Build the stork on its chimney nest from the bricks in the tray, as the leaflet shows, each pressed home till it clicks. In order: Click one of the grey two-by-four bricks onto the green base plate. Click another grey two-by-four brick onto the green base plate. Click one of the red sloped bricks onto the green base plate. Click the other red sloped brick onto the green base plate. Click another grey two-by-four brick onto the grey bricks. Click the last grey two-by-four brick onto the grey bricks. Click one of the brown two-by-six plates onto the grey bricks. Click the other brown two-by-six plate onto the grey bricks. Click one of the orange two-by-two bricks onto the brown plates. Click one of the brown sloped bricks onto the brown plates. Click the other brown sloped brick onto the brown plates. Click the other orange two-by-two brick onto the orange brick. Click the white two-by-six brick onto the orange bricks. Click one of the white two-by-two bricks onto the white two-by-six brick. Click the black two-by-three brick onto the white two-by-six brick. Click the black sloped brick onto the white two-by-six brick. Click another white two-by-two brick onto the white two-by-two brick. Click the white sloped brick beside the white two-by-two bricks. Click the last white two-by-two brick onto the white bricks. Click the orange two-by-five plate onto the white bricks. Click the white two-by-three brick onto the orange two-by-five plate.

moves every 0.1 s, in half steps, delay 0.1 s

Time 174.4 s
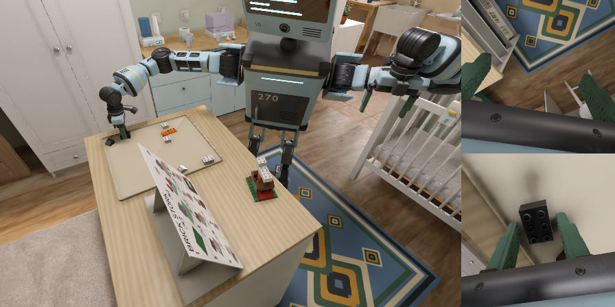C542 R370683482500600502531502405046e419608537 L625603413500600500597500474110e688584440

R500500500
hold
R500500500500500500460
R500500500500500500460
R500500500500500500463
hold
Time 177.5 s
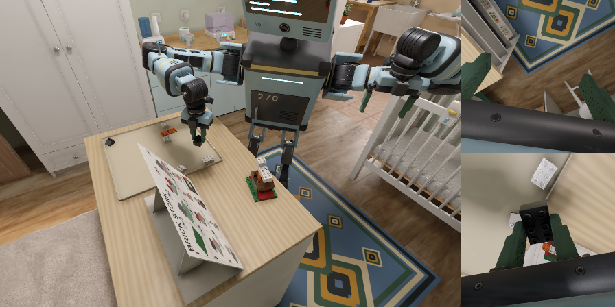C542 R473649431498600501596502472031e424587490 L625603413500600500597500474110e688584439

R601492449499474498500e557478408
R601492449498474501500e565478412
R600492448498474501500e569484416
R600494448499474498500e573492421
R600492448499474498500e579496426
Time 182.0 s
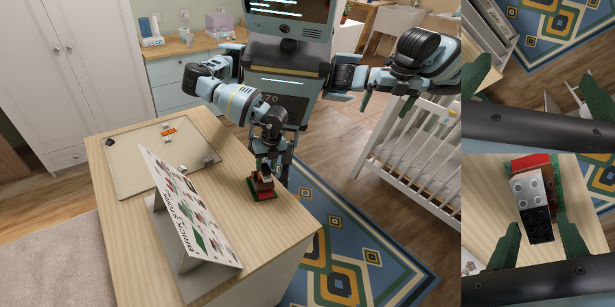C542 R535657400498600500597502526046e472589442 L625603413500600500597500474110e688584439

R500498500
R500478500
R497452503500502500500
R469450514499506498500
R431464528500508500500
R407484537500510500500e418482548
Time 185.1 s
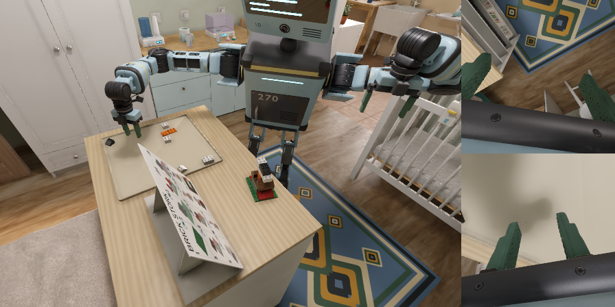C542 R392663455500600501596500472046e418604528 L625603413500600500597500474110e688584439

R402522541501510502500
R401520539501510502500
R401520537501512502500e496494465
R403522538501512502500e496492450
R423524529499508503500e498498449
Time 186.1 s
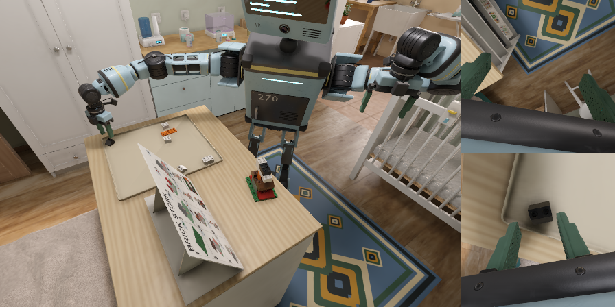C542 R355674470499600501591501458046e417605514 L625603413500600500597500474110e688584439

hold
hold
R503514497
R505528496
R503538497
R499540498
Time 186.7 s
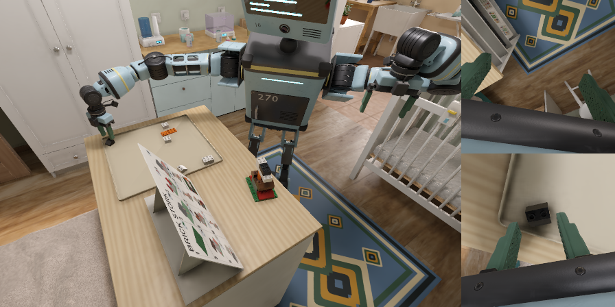C542 R356677469499600501591502458046e417606513 L625603413500600500597500474110e688584439

R499532498
R500520500
hold
hold
R500500500
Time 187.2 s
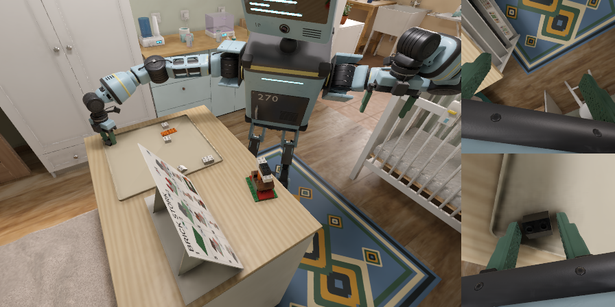C542 R356684469499600501591501458046e418609511 L625603413500600500597500474110e688584439

hold
R500502500500500500460
R500500500500500500460
R500500500500500500463
hold
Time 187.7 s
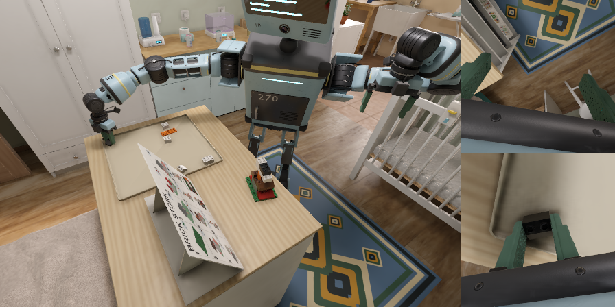C542 R356684469499600501591501458031e418609511 L625603413500600500597500474110e688584439

R500496500
R500472500
R504444499
R526430488499496498500
R552434478501492497500
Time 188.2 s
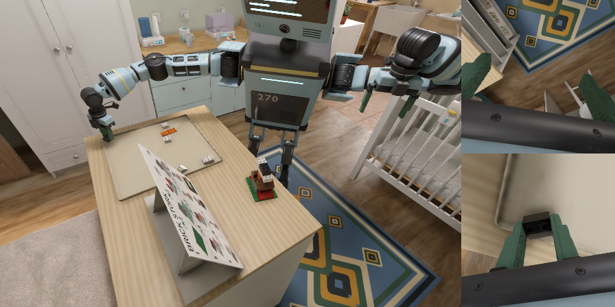C542 R356676469499600501591501459031e417607514 L625603413500600500597500474110e688584439

R575452468502490499500
R590470460500490500500
R596480455499490498500
R596480455501488497500
R598480455499488498500
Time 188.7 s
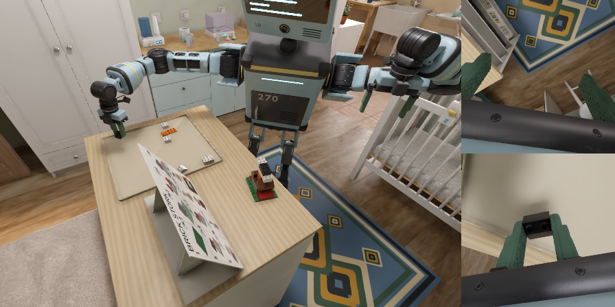C542 R379665459498600501594502467031e418604526 L625603413500600500597500474110e688584439

R598480455499490498500
R596480455499490498500
R598480455501488497500e499486481 Le498500501
R598482455502488499500e499482475
R596480455500490500500e497484469
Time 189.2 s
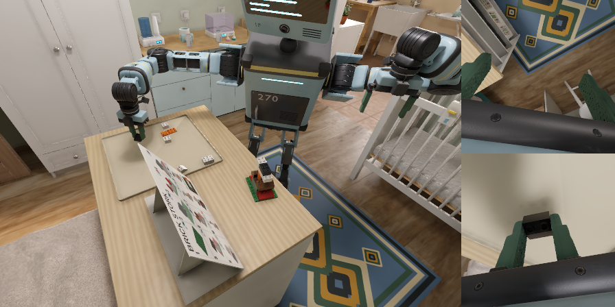C542 R405660448498600501597502477031e417603525 L625603413500600500597500474110e688584439

R599484457499490498500e499484464
R596482455499490498500e500482455
R596482455500490500500e500480449
R596486455500488500500e504478443
R598484455499488498500e508476437
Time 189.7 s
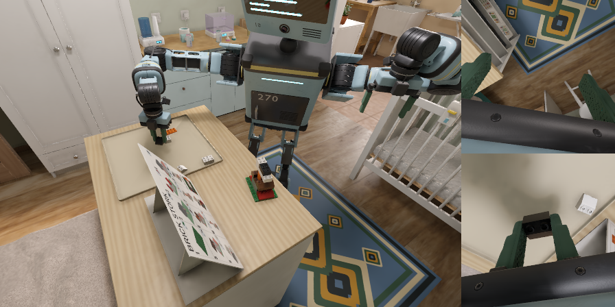C542 R432655437498600501599502487031e418598514 L625603413500600500597500474110e688584439

R598484455499490498500e512476434
R596488455500490500500e516476428
R596488455500490500500e521478424
R598488455499490498500e527474424
R596490455499488498500
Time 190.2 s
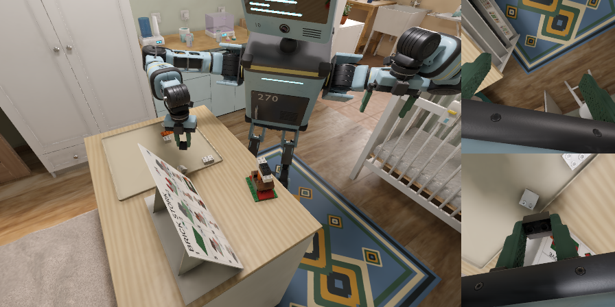C542 R459651425498600501600502497031e422591495 L625603413500600500597500474110e688584439

R596488455500488500500
R599490457500490500500
R601492456497490499500e550482422
R598494455497490499500e557480423
R595494456500490500500
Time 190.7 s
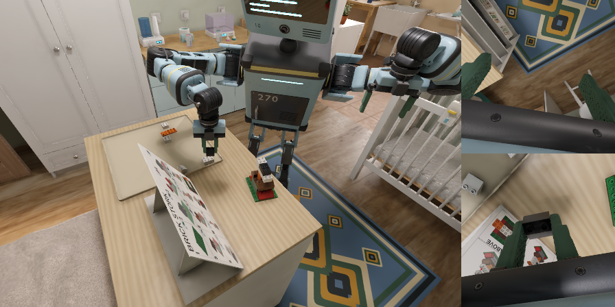C542 R486649414498600500600502507031e433586473 L625603413500600500597500474110e688584439

R598494455500490500500
R599494457499488498500
R599494457497488499500e576494435
R599494457497490499500e579494443
R596494455500490500500e586498444
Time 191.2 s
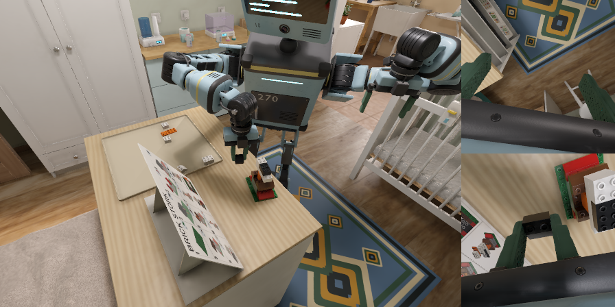C542 R513647402498600499599502517031e452584454 L625603413500600500597500474110e688584439

R595496456500490500500e588502450
R592498459497490499500e586504457
R572506469497492499500
R549516477
R524520489500498500500
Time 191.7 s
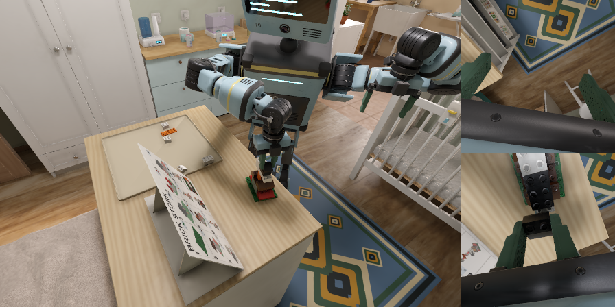C542 R536648393498600499597502525031e475584442 L625603413500600500597500474110e688584439

R507512495
R498508501
R498504501
hold
hold
hold
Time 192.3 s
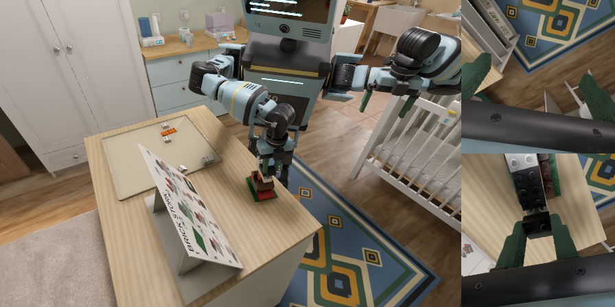C542 R538650392498600499597502526031e478587440 L625603413500600500597500474110e688584439

R498504501
R497512499
R497524499
R500530500
R501526502
R499516503
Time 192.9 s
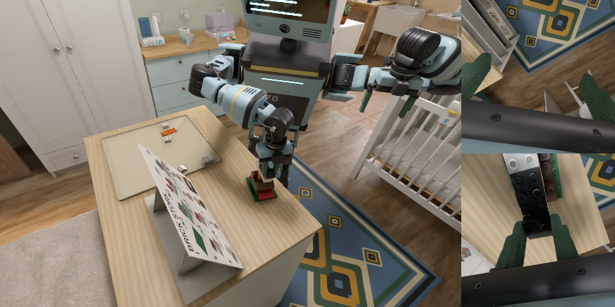C542 R537655392498600499597502526031e478589440 L625603413500600500597500474110e688584439

R498510501
R498508501
R501508502
R499510503
R500510504
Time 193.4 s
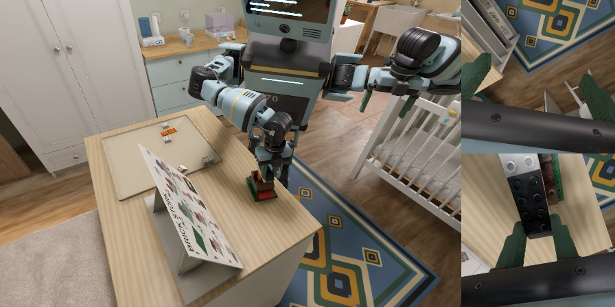C542 R537658392498600499597502526031e477591440 L625603413500600500597500474110e688584439

R500510504503500501500
hold
hold
R501504502
R500502500
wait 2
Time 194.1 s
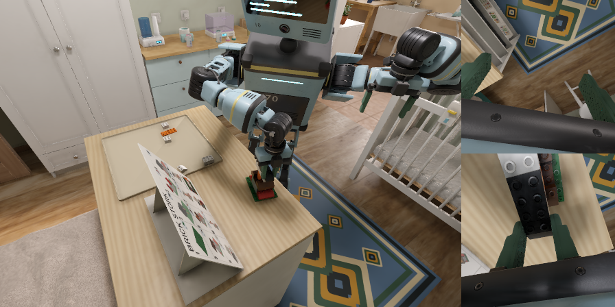C542 R537658392498600499597502526031e477591439 L625603413500600500597500474110e688584439

R500502500500500500515
hold
hold
hold
R500484500
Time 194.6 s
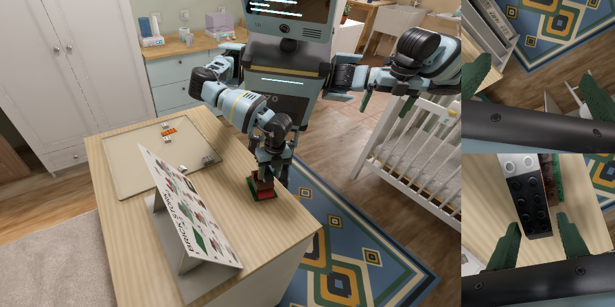C542 R537659392498600500597502526046e477592439 L625603413500600500597500474110e688584439

R500456500e500470506
R485442512500498500500
R457450533500496500500
R432472551
R418492561500496500500e412486546
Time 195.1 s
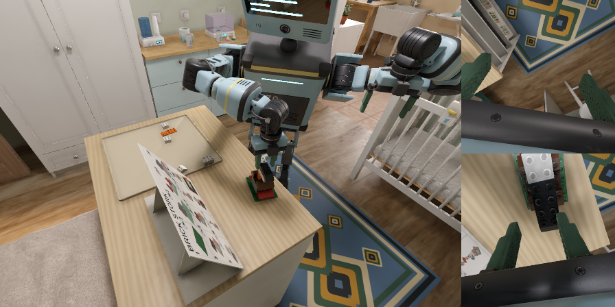C542 R531648397498600499596502527046e472585442 L626603413500600500597500474110e688584439

R416504566502496499500e409490553
R415508568502496499500
R414508566502496499500
R414510566502496499500
R414512566501496502500e426504577
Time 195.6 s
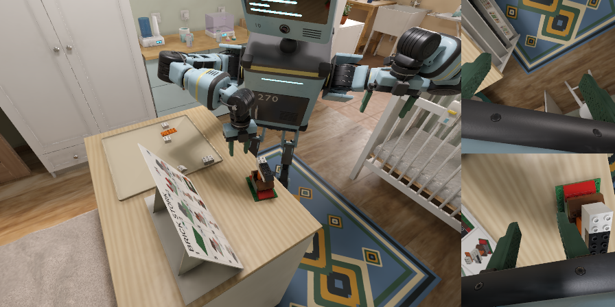C542 R508649414499600499595501531046e448584457 L625603413500600500597500474110e688584439

R414512566501494502500
R416512566
R416516568502496499500
R414516566502496499500
R414518566502496499500e452526601
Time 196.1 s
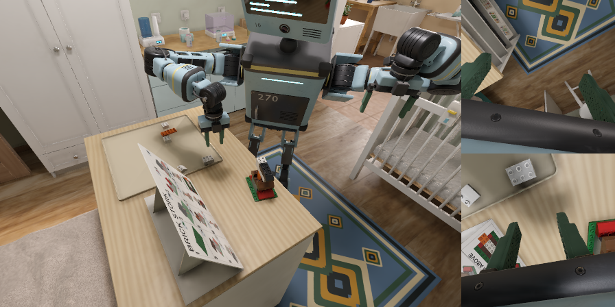C542 R484652432499600500594501535046e428588480 L625603413500600500597500474110e688584439

R416520566501496502500e462528604
R418522565501496502500e469532606
R416524566500496500500e477536611
R415524564500496500500
R418526565
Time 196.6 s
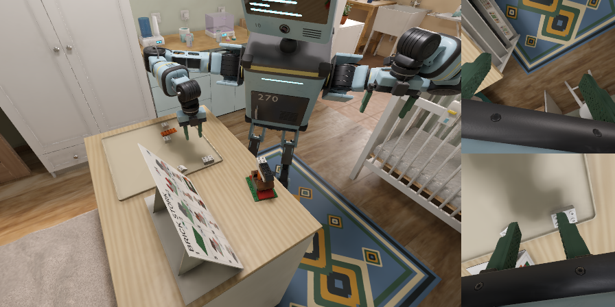C542 R461658449499600499592501538046e418597510 L625603413500600500597500474110e688584439

R416528566503496501500
R418528565
R418528565500496500500
R418528565500496500500
R419528562501496502500e529532577
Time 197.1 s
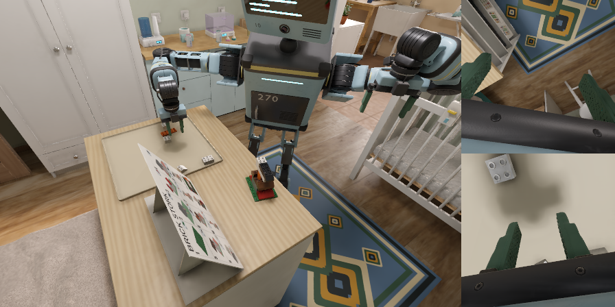C542 R438666466500600500591500542046e420608539 L625603413500600500597500474110e688584439

R430532554501496502500
R452536537
R474530521500498500500
R490516508
hold
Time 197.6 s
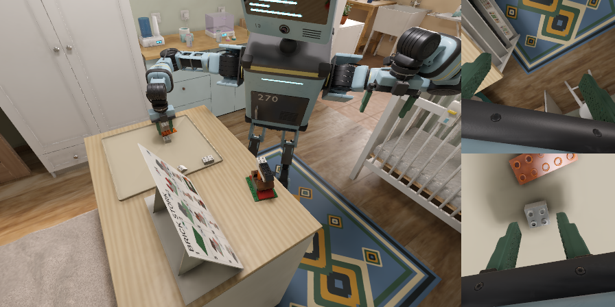C542 R424674476500600500590500544046e425613553 L625603413500600500597500474110e688585439

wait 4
R499498498
hold
R499500498
hold
hold
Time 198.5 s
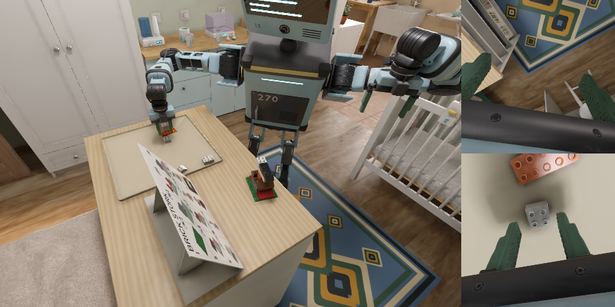C542 R424674476500600500590500544046e425613553 L625603413500600500597500474110e688585439

R502514495
R504530492
R502540495
R501540497
R500530500500498500500
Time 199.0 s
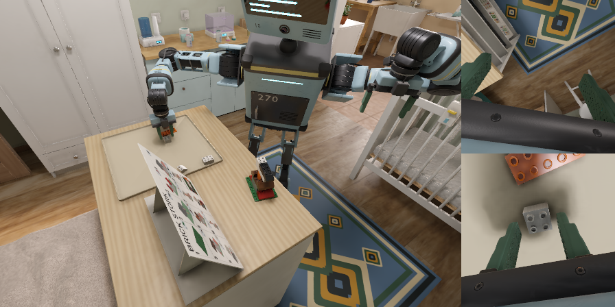C542 R425680475500600500590500544046e424612552 L625603413500600500597500474110e688585439

R500520500
R500510500
hold
hold
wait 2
R500500500500500500460
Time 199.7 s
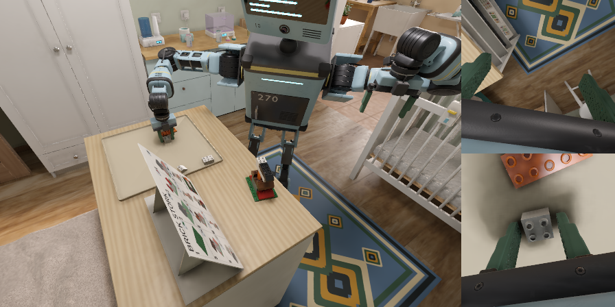C542 R425684475500600500589500545046e424612550 L625603413500600500597500474110e688585439

R500500500500500500460
R500500500500500500461
hold
R500484500
R500456500e505508509
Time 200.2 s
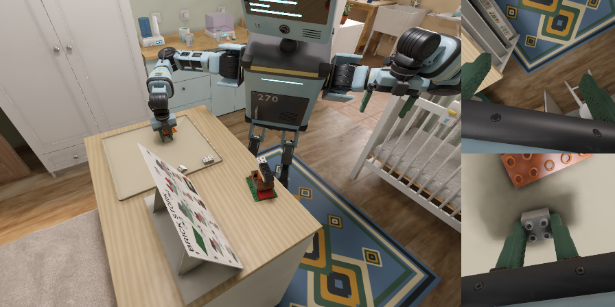C542 R425684475500600500589500545031e424612550 L625603413500600500597500474110e688585439

R514436491500502500500e501506502
R537426478500504500500e493498481
R557434464502504499500
R574448451500504500500
R585460447500504500500
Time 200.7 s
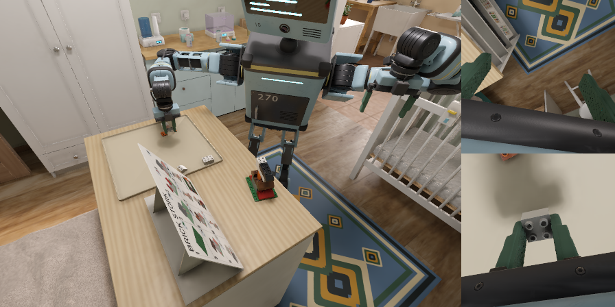C542 R434667469499600500590501543031e423611548 L625603413500600500597500474110e688584439

R586462444500504500500
R588464444499504498500
R588464444499504498500
R588464444499506498500
R589466446e502452390
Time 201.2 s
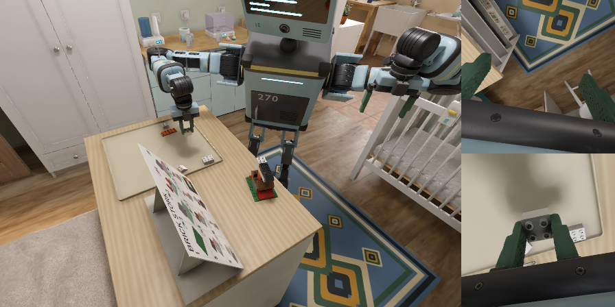C542 R457657455499600500592501539031e417602524 L625603413500600500597500474110e688584439

R589470446500504500500e514450390
R590472443500506500500e523448389
R590474443
R592474442499504498500
R590480443499506498500
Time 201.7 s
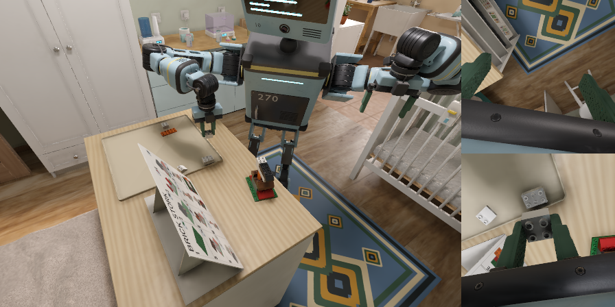C542 R482649440499600500594501535031e423589494 L625603413500600500597500474110e688584439

R590482443e556468404
R592482442499504498500e566468407
R592484442498504501500e570476412
R592488442497504499500e572484420
R592490442499504498500e575486427
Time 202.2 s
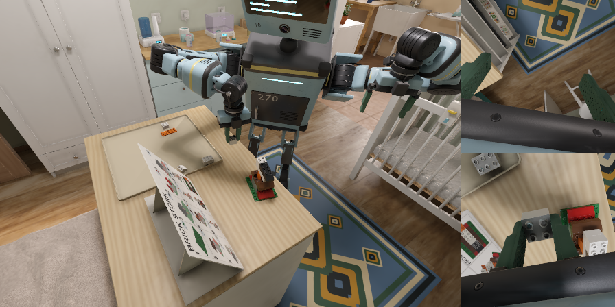C542 R507644425499600500595501530031e439581467 L625603413500600500597500474110e688584439

R590490445500506500500e581490431
R589490446e582492439
R576498452497504499500e574498451
R557512464e551508466
R532516477e531508480
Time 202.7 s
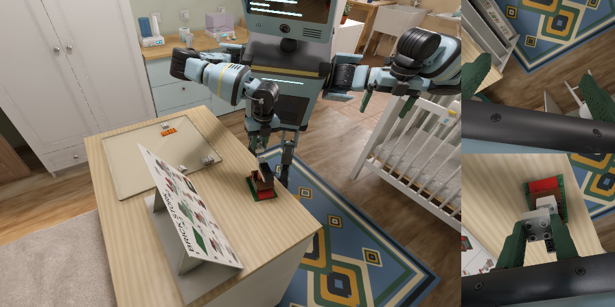C542 R530643412499600500597501526031e461579450 L626603413500600500597500474110e688584439

R512516491
R501510497
R500504500
R500502500
hold
hold
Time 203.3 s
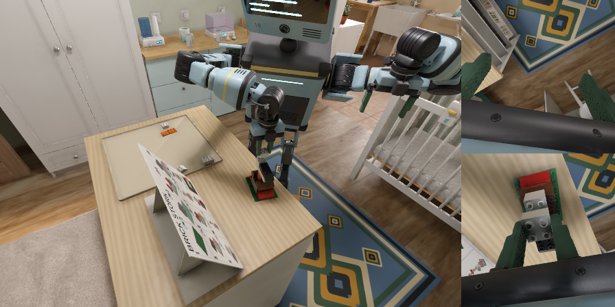C542 R533646410499600499597501526031e466580447 L625603413500600500597500474110e688584439

hold
hold
hold
R499500503
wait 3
R499512503503500501500
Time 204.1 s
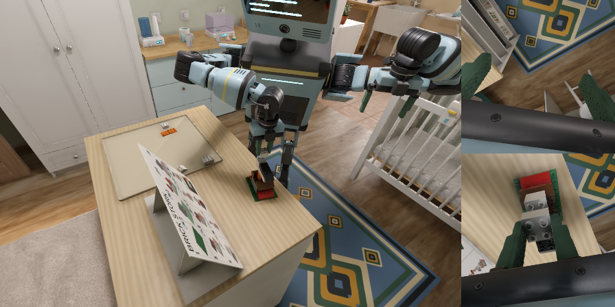C542 R533646410499600499597501526031e465580447 L625603413500600500597500474110e688584439

R497524503
R499526503
R500518500
R500514500
R500512500
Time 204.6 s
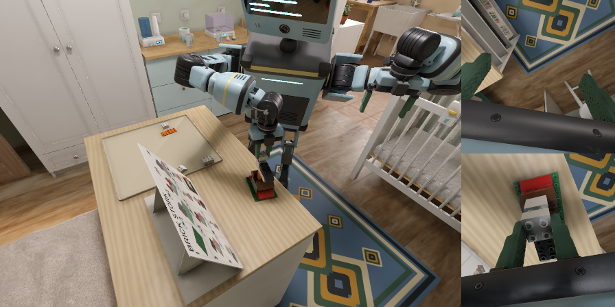C542 R532651410499600500597501526031e465583446 L625603413500600500597500474110e688584439

R500510500
R500510500
R499510498
R501514497
R500516496
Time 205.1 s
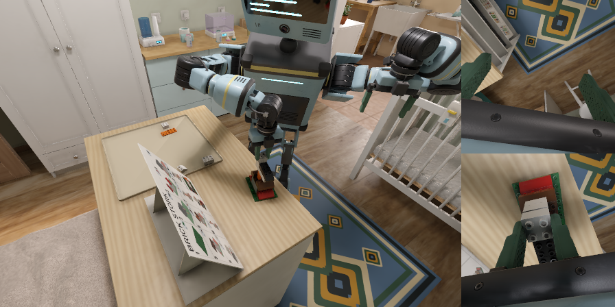C542 R532653410499600500596501526031e465584446 L625603413500600500597500474110e688584439

R502518493
hold
hold
R499510498
R498506501
R499504503
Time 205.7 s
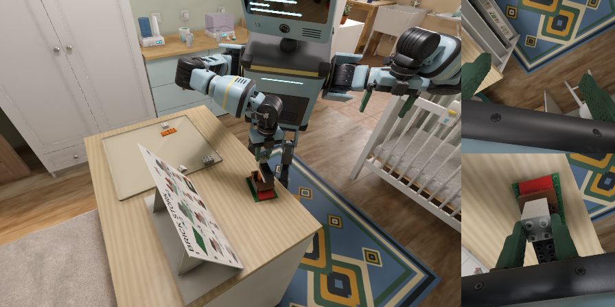C542 R533654410499600500596501526031e466585446 L625603413500600500597500474110e688584439

hold
hold
R500500500500500500500
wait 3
R500500500500500500515
hold
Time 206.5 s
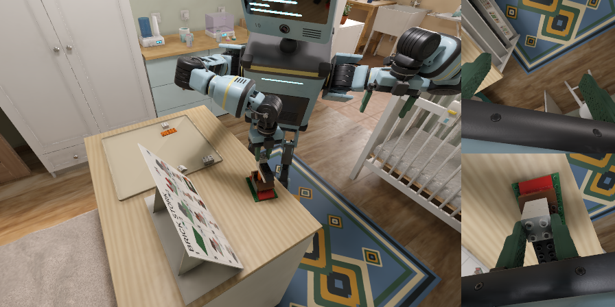C542 R533654410499600500596501526031e465585446 L625603413500600500597500474110e688584439

hold
hold
R500498500
R500478500500498500500
R496454501502492499500
R472450506502472499500
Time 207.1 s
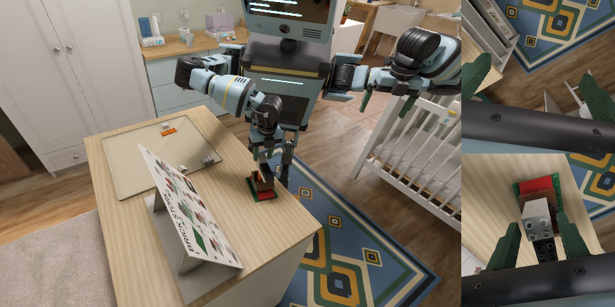C542 R533652410499600500596501527046e465584446 L625603413500600500597500474110e688584439

R443460513500450500500
R419482518500438500500e433502542
R406502518500436500500e426510549
R403514519500434500500e424520554
R403518519500434500500e431526556
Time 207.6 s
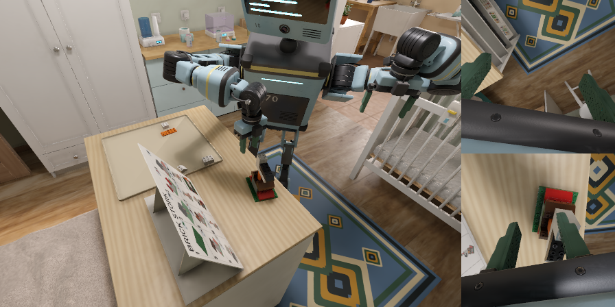C542 R516644413499600500575501566046e451583455 L625603413500600500597500474110e688584439

R403522519500436500500e434528559
R404524519500436500500e441524560
R405530521500434500500
R406534518500436500500
R409538519501436502500
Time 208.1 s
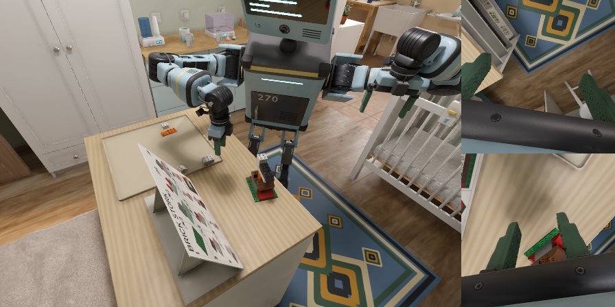C542 R490650418500600500524500597046e434590471 L625603413500600500597500474110e688585439

R409542519501434502500
R411544518498434501500e467524561
R411546518498436501500e474518557
R413546518500436500500
R416548516501436502500
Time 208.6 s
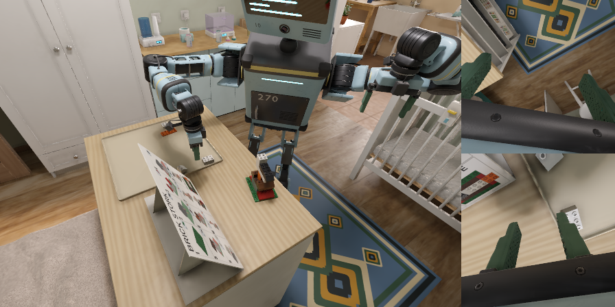C542 R466661422500600500464500593046e424598487 L625603413500600500597500474110e688584439

R434548512499444503500
R457546510500456500500
R480530503500474500500
R494512500
R500502500
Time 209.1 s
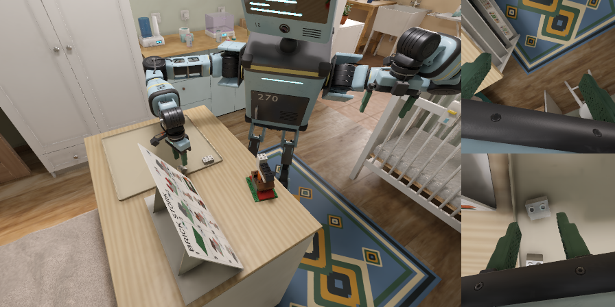C542 R451673425500600500427500569046e421603495 L625603413500600500597500474110e688584439

R500500500500500500500
hold
R500500500
R500510500
R497524499
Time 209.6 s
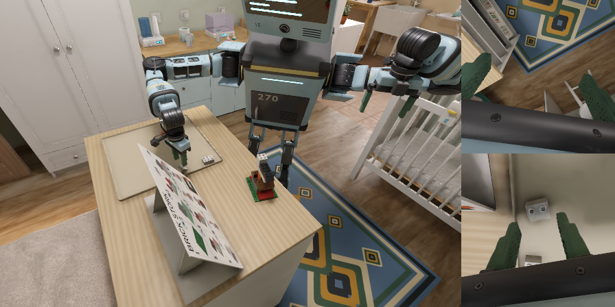C542 R451673425500600500427500568046e421603495 L625603413500600500597500474110e688584439

R497534499500502500500
R498540501
R500534500
R500522500
R500510500
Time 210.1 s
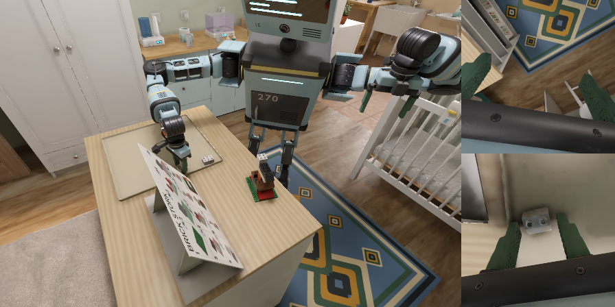C542 R450682425500600501427499569046e421607494 L625603413500600500597500474110e688584439

R500504500
hold
hold
R500500500500500500460
R500500500500500500460
R500500500500500500460
